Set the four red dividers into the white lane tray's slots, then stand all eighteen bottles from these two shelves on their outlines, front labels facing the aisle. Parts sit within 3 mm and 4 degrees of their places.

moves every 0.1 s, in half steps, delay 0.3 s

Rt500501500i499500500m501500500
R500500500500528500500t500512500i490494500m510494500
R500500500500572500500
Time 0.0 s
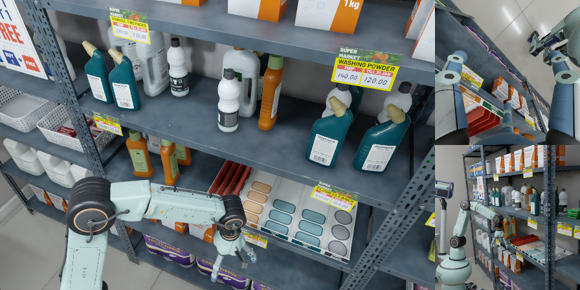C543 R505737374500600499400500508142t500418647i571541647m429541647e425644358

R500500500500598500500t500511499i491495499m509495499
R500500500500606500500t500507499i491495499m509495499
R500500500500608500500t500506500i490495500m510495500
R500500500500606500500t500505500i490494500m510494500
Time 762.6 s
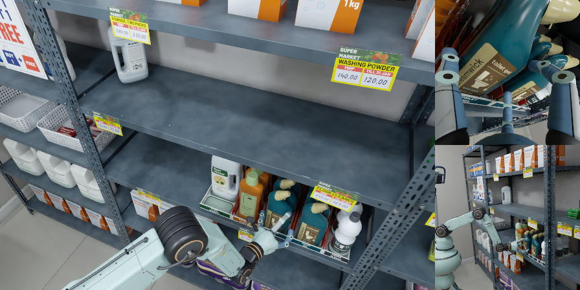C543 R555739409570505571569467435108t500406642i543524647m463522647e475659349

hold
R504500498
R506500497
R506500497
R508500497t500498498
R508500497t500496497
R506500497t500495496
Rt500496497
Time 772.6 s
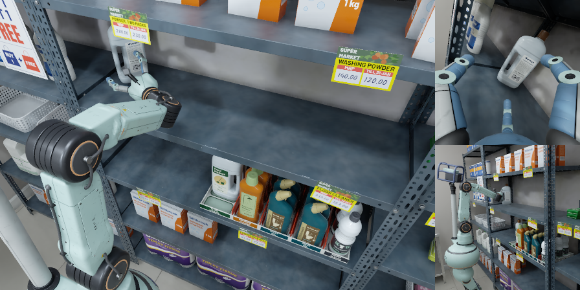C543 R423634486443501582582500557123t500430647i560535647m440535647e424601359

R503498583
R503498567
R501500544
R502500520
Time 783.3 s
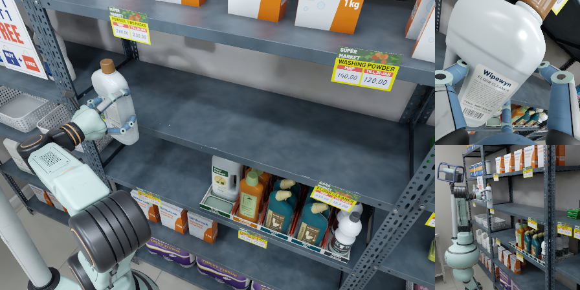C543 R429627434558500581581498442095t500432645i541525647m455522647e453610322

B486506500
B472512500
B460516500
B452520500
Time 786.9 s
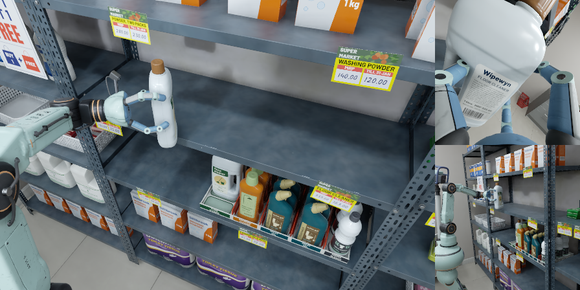C543 R460625429599500512512497401095t500432645i541525647m455522647e394601336

R556496524502522500500
R544494519502518498500
R540494517502516498500
R544496517502518498500
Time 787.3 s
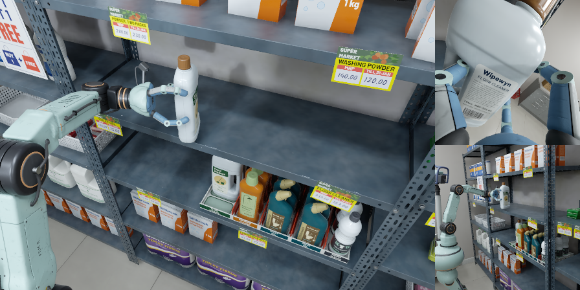C543 R474625434600501492492496400095t500432645i541525647m455522647e397607354

R550498520502520498500
R546502519502518498500
R536504516502514498500
R517510506
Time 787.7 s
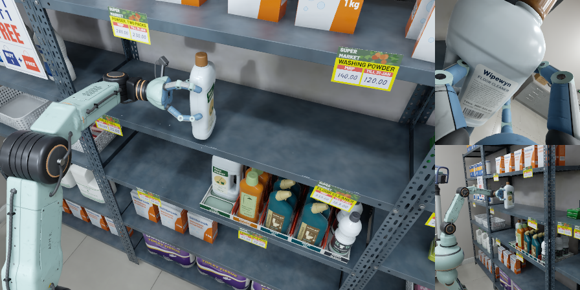C543 R485625438597500477477496403095t500432645i541525647m455522647e402613367

R504516500
R496516498
R498516498502500500500
R498508498
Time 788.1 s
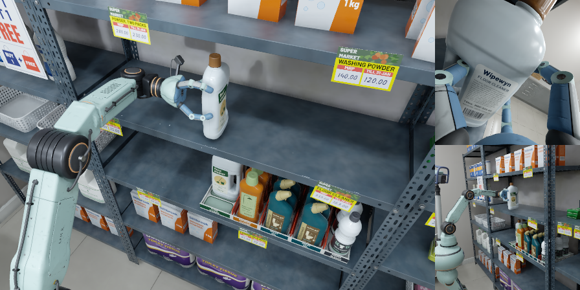C543 R492628441595500468468496405095t500432645i541525647m455522647e407621377

hold
R500500500
hold
hold
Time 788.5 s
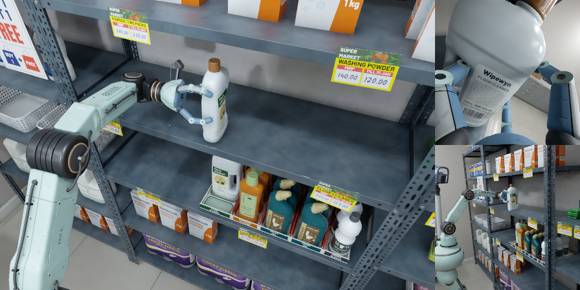C543 R491630440595500469469497405095t500432645i541524647m455522647e407621378

hold
hold
R500504500498500498500t500514502i501500500m500501500
R500506500t500501500i499500500m500500501
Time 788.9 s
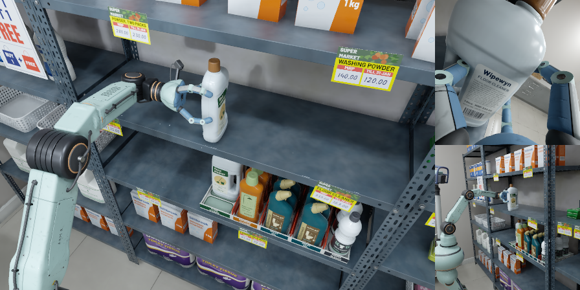C543 R491631440595500469469497405095t500432645i541524647m455523647e407621378

Rt500498500i502500500m498500500
Rt500495499i503499500m496499500
Rt500493499i515505499m487505499
Rt500488500i524511498m478512498
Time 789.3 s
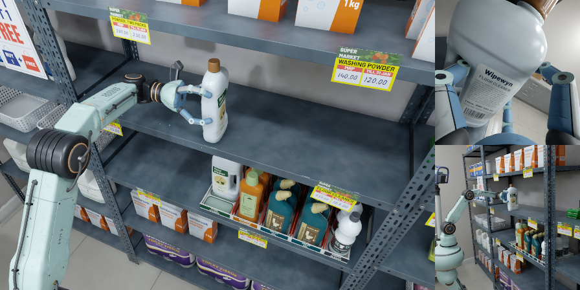C543 R491631440595499469469497405098t500431645i542528647m455526648e407622378

Rt500495502i525512497m480512498
Rt500493501i511505499m491507499
Rt500494499i501500500m500502500
R502502500t500493498i496498501
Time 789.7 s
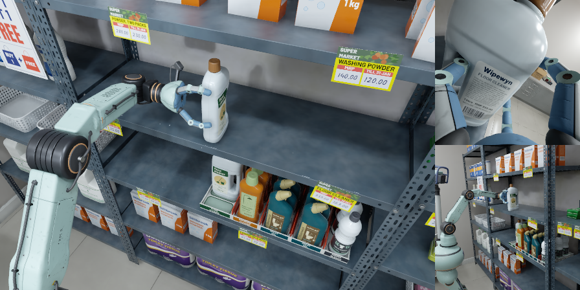C543 R491631440595499469469497405126t500424646i559534647m440533647e408622378

R502502498t500495497m502499500
R502502498t500495498
Rt500496498
hold
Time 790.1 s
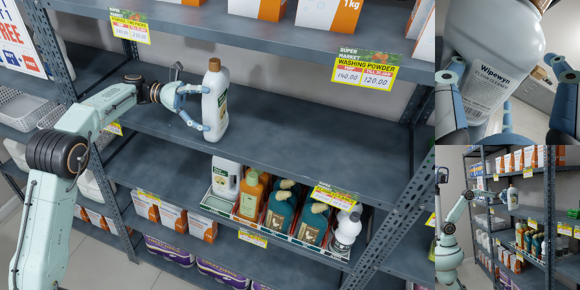C543 R491631440595499469469497405135t500422647i565537646m436537647e407621378

Rt500497499
hold
R500500500
R498502498t500498499
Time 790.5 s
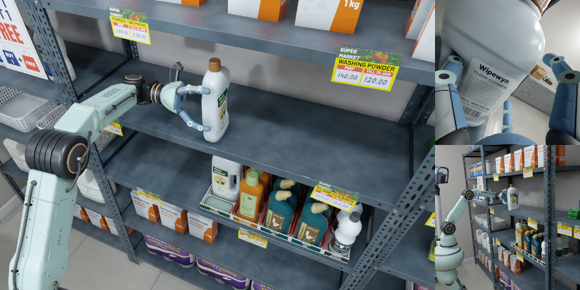C543 R491631440595499469469497405134t500421646i564537647m437536647e407621377

Rt500498500
Rt500499500
R500498500t500502501
hold
